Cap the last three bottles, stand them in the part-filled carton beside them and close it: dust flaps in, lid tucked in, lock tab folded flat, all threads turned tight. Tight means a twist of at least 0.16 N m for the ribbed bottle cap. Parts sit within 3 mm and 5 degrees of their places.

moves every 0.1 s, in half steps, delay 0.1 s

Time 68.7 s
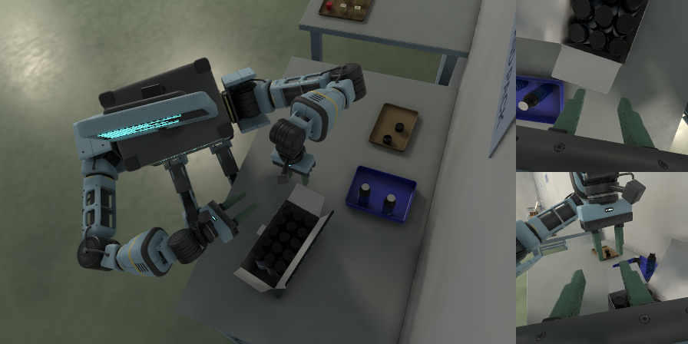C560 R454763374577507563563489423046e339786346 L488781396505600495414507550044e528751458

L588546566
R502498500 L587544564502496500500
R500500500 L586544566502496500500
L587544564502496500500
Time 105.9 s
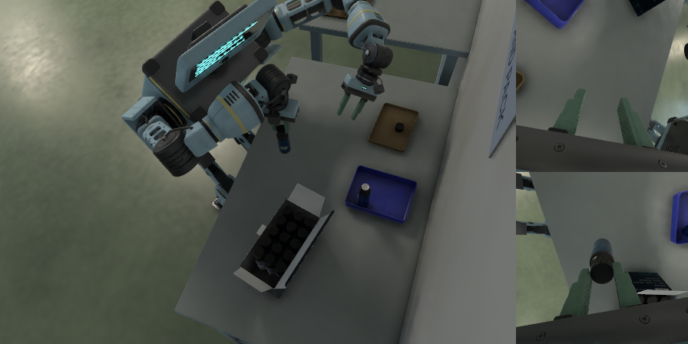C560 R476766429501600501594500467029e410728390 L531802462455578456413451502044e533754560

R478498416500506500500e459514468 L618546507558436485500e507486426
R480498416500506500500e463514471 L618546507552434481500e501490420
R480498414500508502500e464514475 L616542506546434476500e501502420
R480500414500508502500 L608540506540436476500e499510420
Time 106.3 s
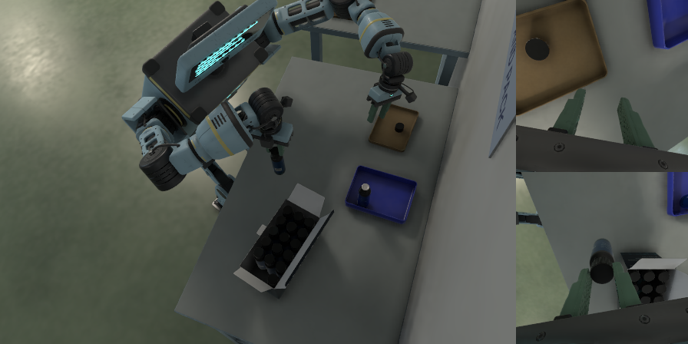C560 R471766410501600501593500463029e401731383 L557813465479596479422471444044e534752544

R480500416498506500500 L584532504530450479500
R480498416498506500500 L556520501520466482500
R480498416500508500500 L530510501511482489500
R480498416500508500500 L510504499
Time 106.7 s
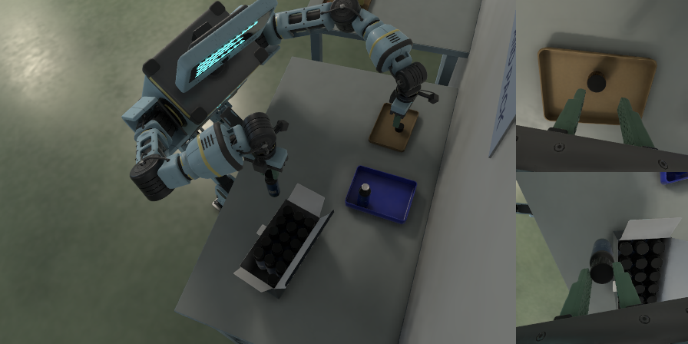C560 R466766391500600500591500458029e394735378 L575819466498600498448498415044e534753530

R480498416498506500500
R480498416498506500500e483506492
R480500416500506502500e486506495
R478498416500506502500e492506495
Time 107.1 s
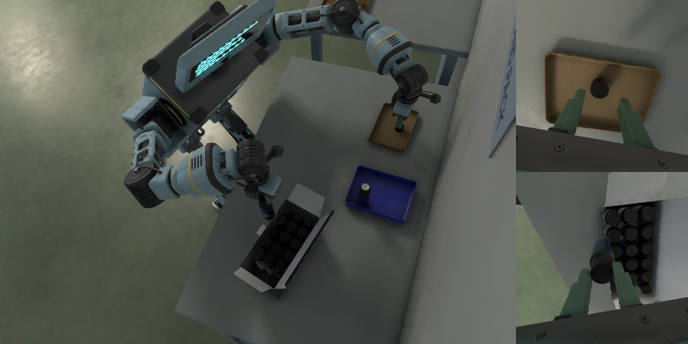C560 R463766374501600500589500454029e389738375 L577820466500600500450500414044e533754529

R480500416498508500500e497510494
R480498416498508500500e500506498
R480498416500506500500
R480498416498506500500
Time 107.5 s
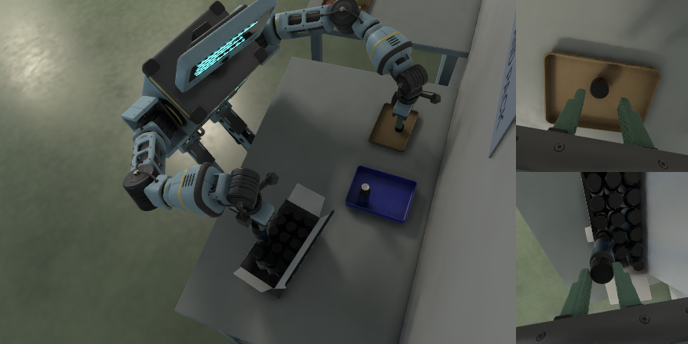C560 R458766356500600500586500449029e389740374 L577820466500600500450500414044e533754529

R482506428498506500500
R487512443
R493514465498502500500
R497514486
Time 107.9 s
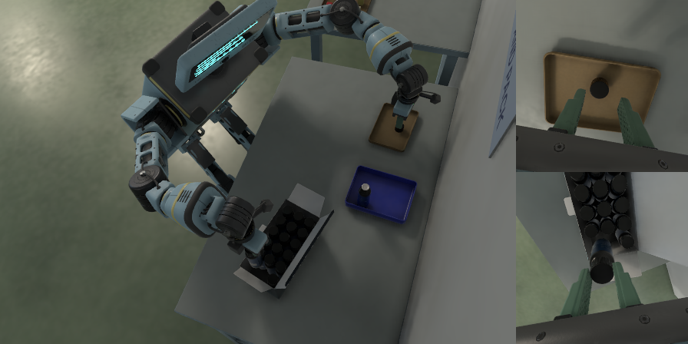C560 R453767337500600500584500445029e392742374 L577820466500600500449500414044e533754529

R498508496
hold
hold
R500504504502502500500
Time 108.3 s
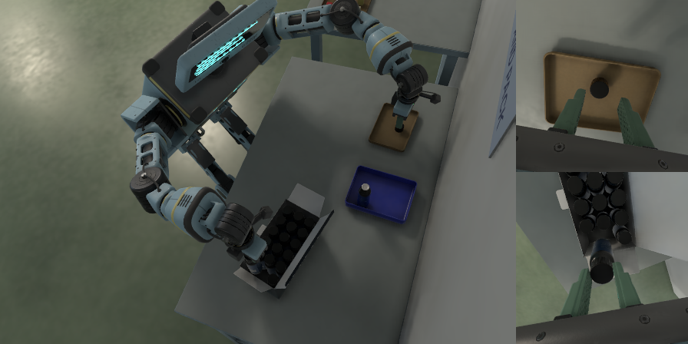C560 R453769335500600500583500445029e392743373 L577820466500600500449500414044e533754529

R497512506
R493528507502500500500
R493544507504500500500
R498560504e477522488
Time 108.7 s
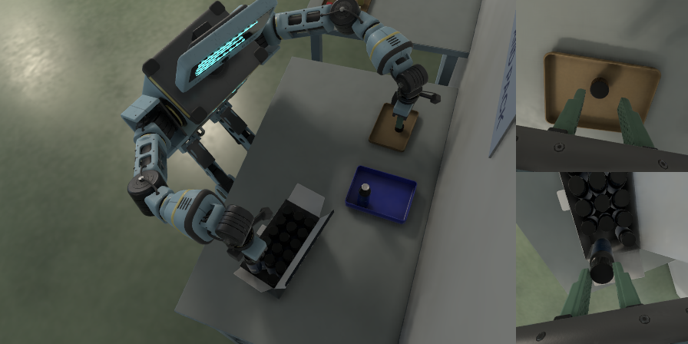C560 R452773336500600501583500444029e389744372 L577820466500600500449500414044e533754529

R502568500e481524488
R506568497e487526491
R509566495500500498500
R511556493498500498500
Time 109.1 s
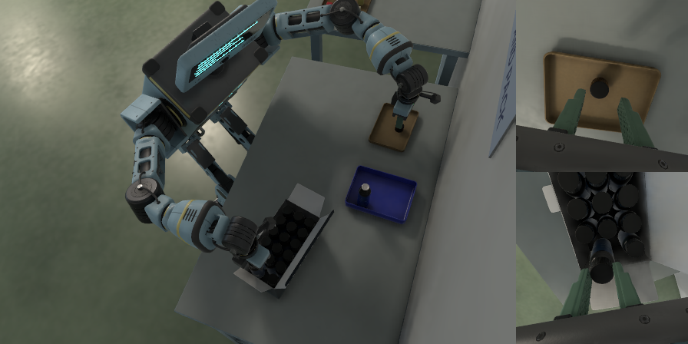C560 R453789336500600502583501444029e386750369 L577820466500600500449500414044e533754529

R511546493
R511536495498500498500
R511526493
R509518495
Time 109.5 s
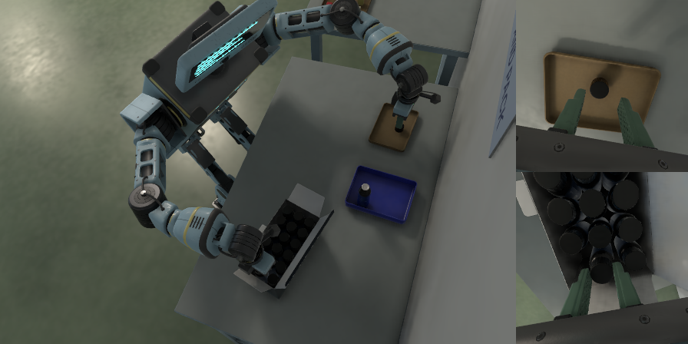C560 R455799335502600501583499444029e386755368 L577820466500600500449500414044e533754529

R506510497
R502504498498500498500
hold
R498498500500500500500
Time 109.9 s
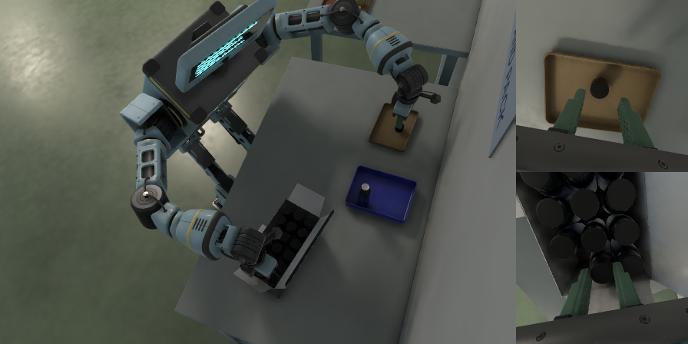C560 R457801334503600500583498444029e387756367 L577820466500600500449500414044e533754529

hold
R502500502
hold
R500500500
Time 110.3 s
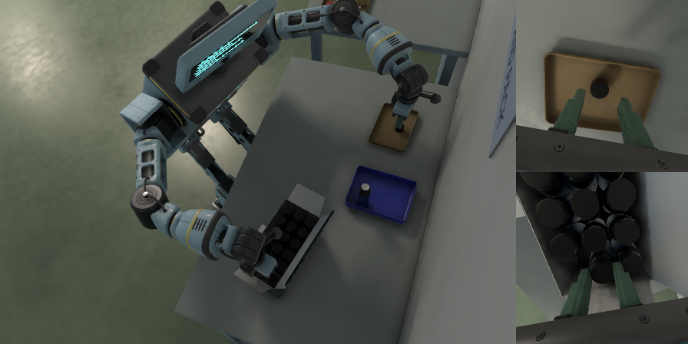C560 R457801334502600500583498444029e386756367 L577820466500600500449500414044e533754529

R500502500
R500506502
R500506502
R500508500
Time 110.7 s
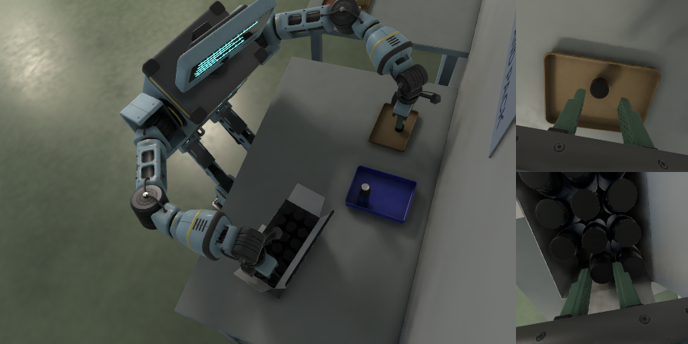C560 R457802334502600500583498444029e386757367 L577820466500600500449500414044e533754529

R500508500
R500508500
R500498500
hold
hold
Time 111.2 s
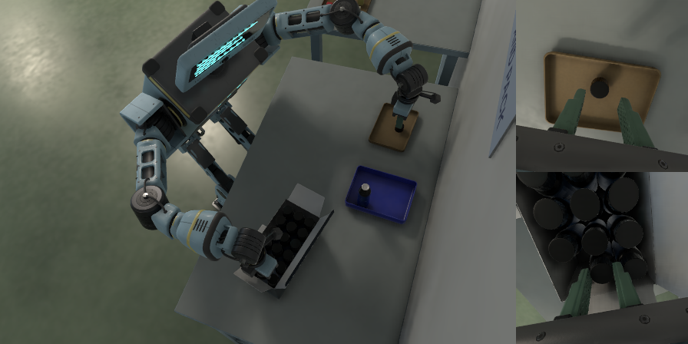C560 R457803334502600500583498444029e386757367 L577820466500600500449500414044e533754529

R500500500
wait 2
R500500500500500500510
R500500500500500500503
R500500498
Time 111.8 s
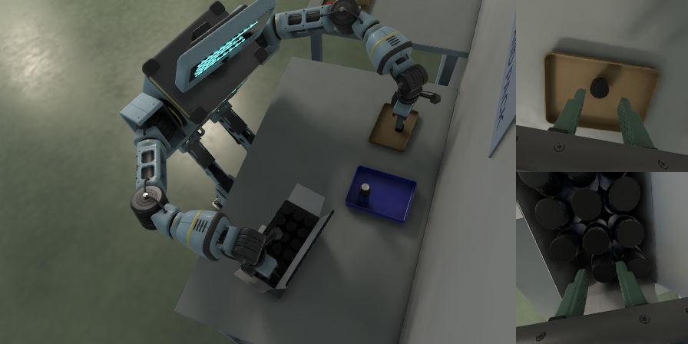C560 R456803334502600500583498444039e386757367 L577820466500600500449500414044e533754529

hold
hold
R500492500
R498480502
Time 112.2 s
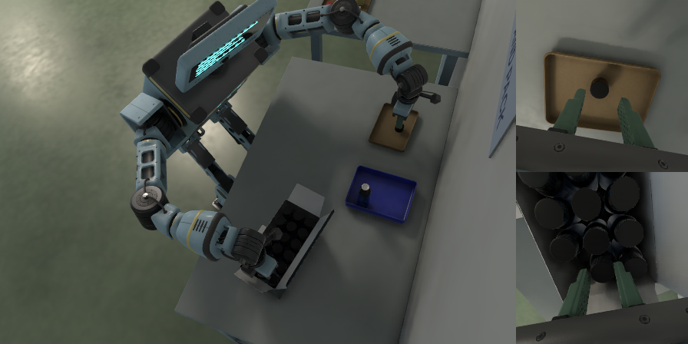C560 R456803334502600500583498444032e386757367 L577820466500600500449500414044e533754529

R497458506500498500500
R497442512498492500500
R512436525492470497500
R531438539484446495518
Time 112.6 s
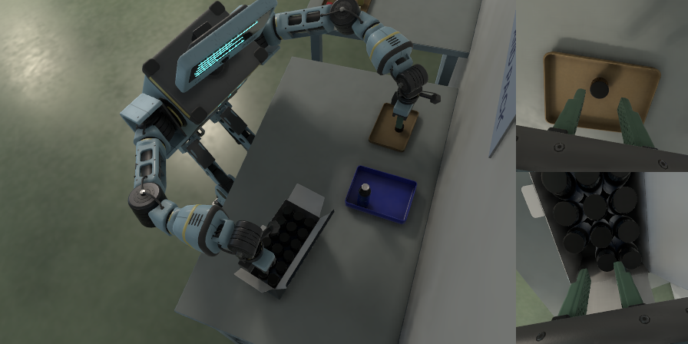C560 R456793336503600499586497449032e386754368 L577820466500600500449500414044e533754529

R552446551476424494500e505470511
R567454558468406495500e511470513
R577464563464398499500e521476514
R578472565462398503500e529482513
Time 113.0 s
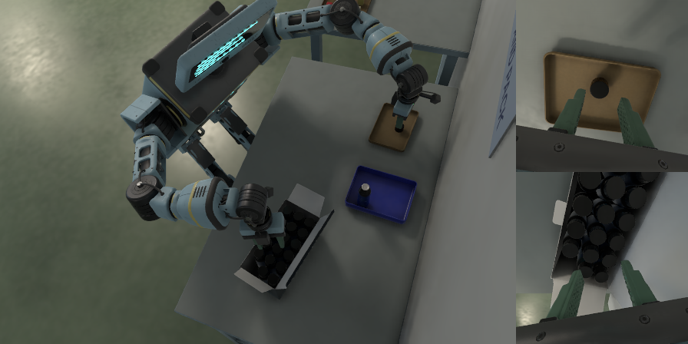C560 R468781348512598483599489510050e387748370 L577820466500600500449500414044e533754529

R580480568457400508500e535482515
R580490569453402512500e543484518
R582496570450406518500e548486522
R582496570448408521500e554480529
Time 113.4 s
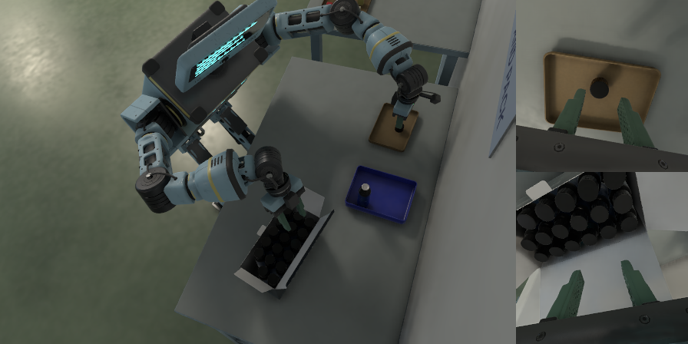C560 R486778363525590464565512575050e395744374 L577820466500600500449500414044e533754528

R582494570443410527500
R580496569441414531500
R576502567439418535500
R573512563434422538500e562482550
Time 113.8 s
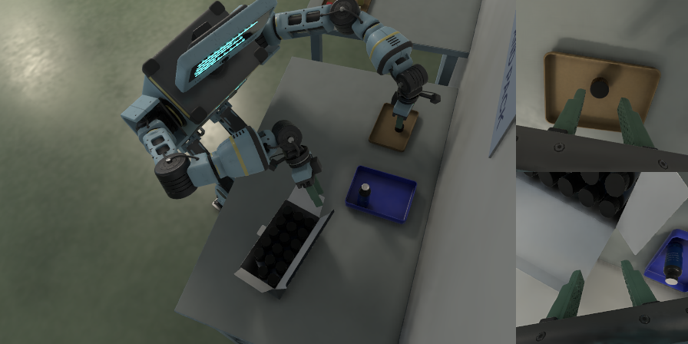C560 R504777378537577448500556583050e408740381 L577820466500600500449500414044e533754529

R565532556432426542500e560486552
R556554549430430546500e558500547
R547574540427436550500e560510548
R543582536425440553500e564524548
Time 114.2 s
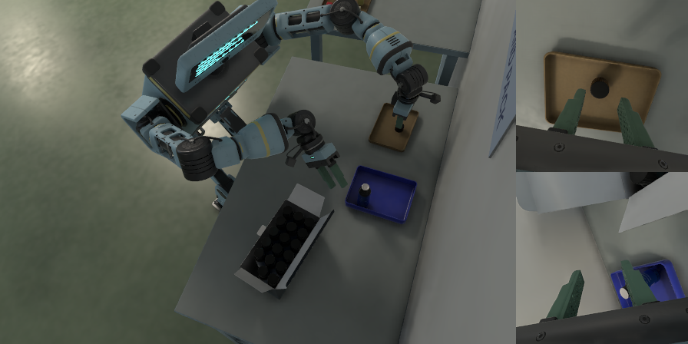C560 R517786390547559434443577529050e422738392 L577820466500600500449500414044e533754529

R541584536423446555500e568542548
R541584536425452557500e568552552
R539582536425458557500e564564552
R537574533429464554500e555586537
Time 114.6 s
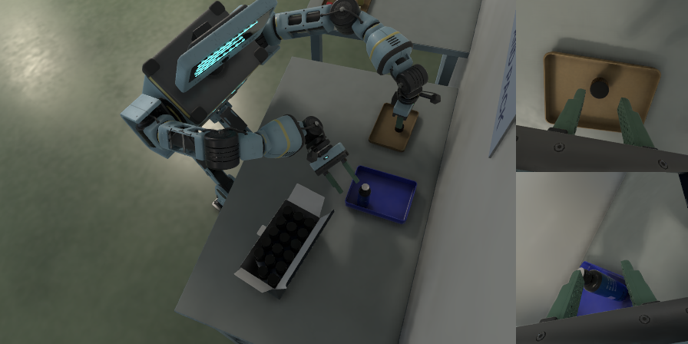C560 R527804398553539425417542463050e436746403 L577820466500600500449500414044e533754529

R528556527446476541500e534580519
R516536518463486527500e519560510 Le502504500
R507518509481492512500e508532503
Re500508498
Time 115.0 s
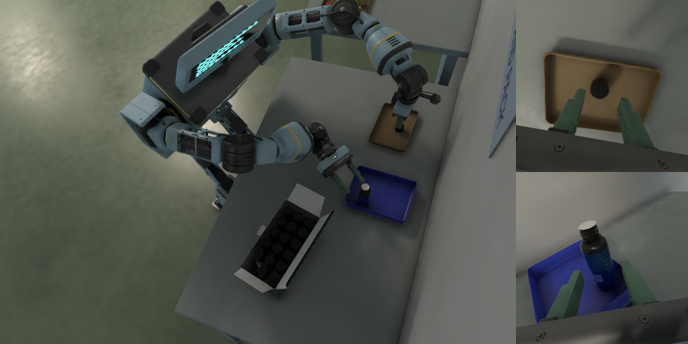C560 R532815403556527422418503442050e445762409 L577820466500600500449500414044e533754529

hold
hold
R505500494 L500508502
R509500489 L500520504
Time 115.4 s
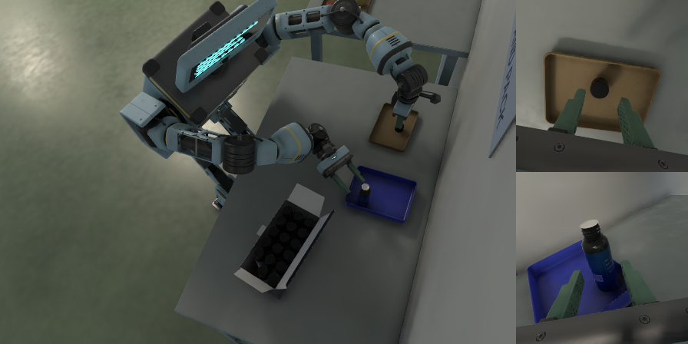C560 R532815403557525422419500441050e445763409 L577820466500600500449500414044e534754529

R518502480e497516492 L500532504
R525502470502500502500e495526486 L500538504
R527504464e497524490 L500538502
R525504468 L500536502
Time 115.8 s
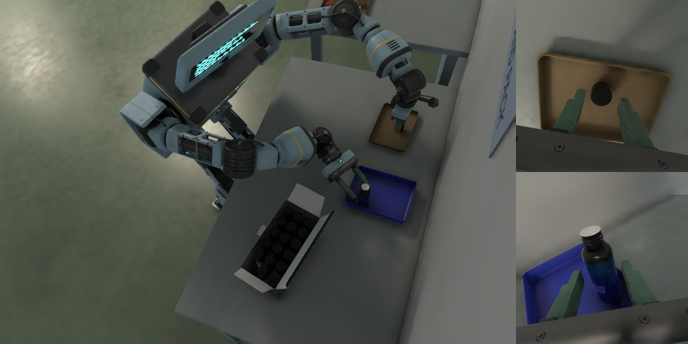C560 R536816398557526422419500441050e445766407 L577826467500600500449500414044e534757530

R520498478 L500522500
R513502487 L500516502
R507500493
L500502500
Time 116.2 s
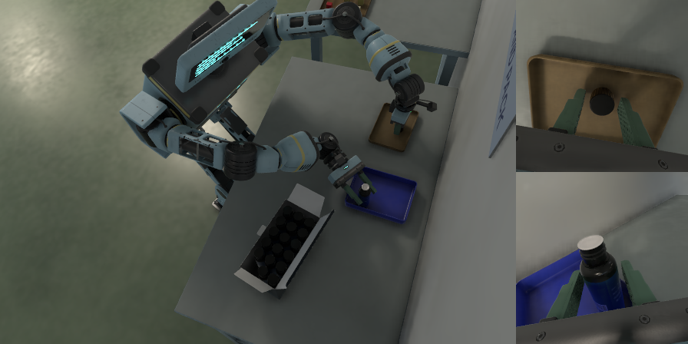C560 R540816393557527422419500441050e445769407 L577832467500600500449500414044e535759529

hold
R498498500500500500483 L500500500500500500482
hold
R500500500
hold
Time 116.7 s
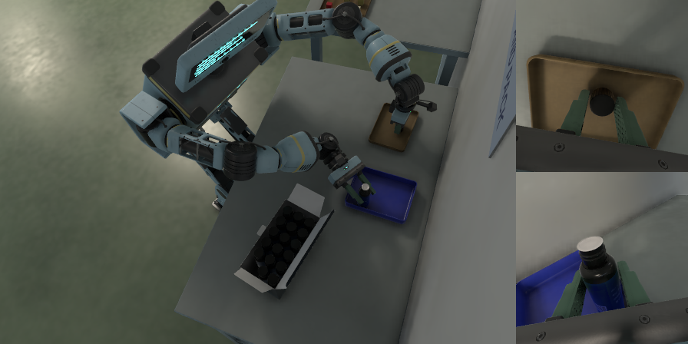C560 R540816393557526422419500441037e445769407 L577832467500600500449500414029e535759529

hold
R500502500500500500497
R500502500500500500497
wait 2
R500490500 L500486500
R500478500 L496472498
R500460502500498500500 L482454496
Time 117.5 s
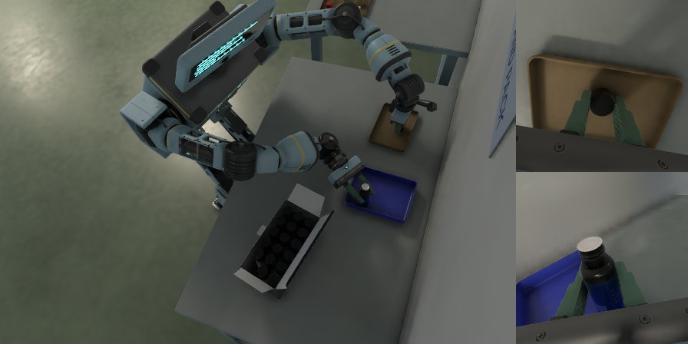C560 R540816393557527422419500441036e445769407 L577831467500600500449500414029e535759530

R495452512500494500500 L464442495500502500500
R486456527500484500500 L441436491500504500500e493466528
R476470546502470502500 L419438487500506500500
R466486565504460504500e460454458 L407440484500508500500
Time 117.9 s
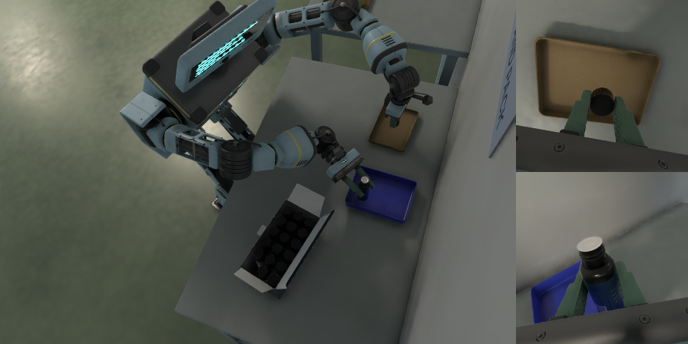C560 R539807396561527426423500436036e442762404 L569819466500600500448500414029e534752533

R459496579504452504500e456458458 L399440481500508500500e495478516
R454500586504448502500e456468458 L397442483502506502500e493480507
R454500586504448502500e455476460 L401444483502506502500e488470499
R454502588502448502500e459484464 L399444481500508502500e491478493
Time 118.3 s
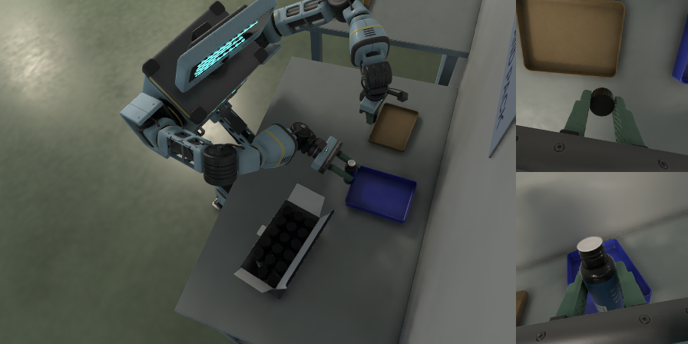C560 R530805412582530452449500414036e432753394 L548806462501600500444500417029e532746537

R452500588500448498500e461492466 L399442481500508500500e491480487
R452498588500446496500e463498467 L399442483500508500500e492486479
R450500588500446496500 L399442481500506502500e488482473
R450500586500450496500 L401448483500506502500
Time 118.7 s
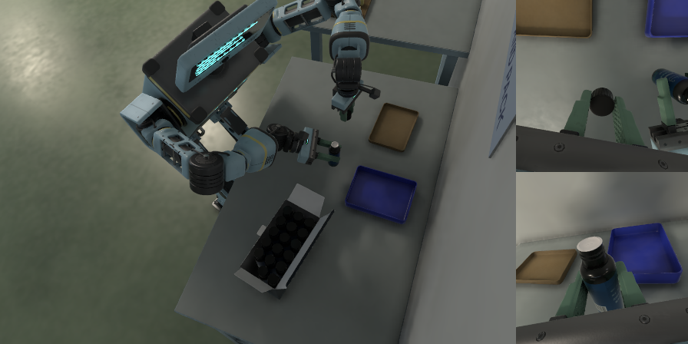C560 R520805431595530487486500401036e424751387 L525793458501600500439500421029e530741534

R455498578501454494500 L407454484500506500500
R467498559501464494500 L423474487502506500500e487486469
R476500538500476496500 L441494489e497506470
R490500519500488500500 L466512493500502502500e502512480
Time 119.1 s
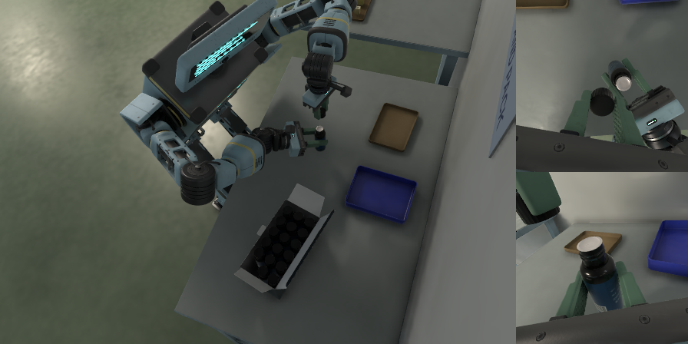C560 R510804448595526519520500402036e418754382 L505783454501600500435500424029e526736528

R499500506500496500500 L484516497e503508492
L492510499e502504498
hold
hold
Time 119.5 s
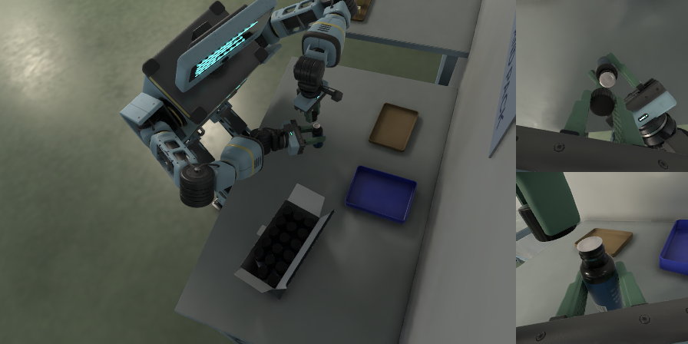C560 R509805450593526524525500403036e418755381 L501786453500600500435500424029e526738525

hold
L502500500
L502502498
L502502498
L502504496
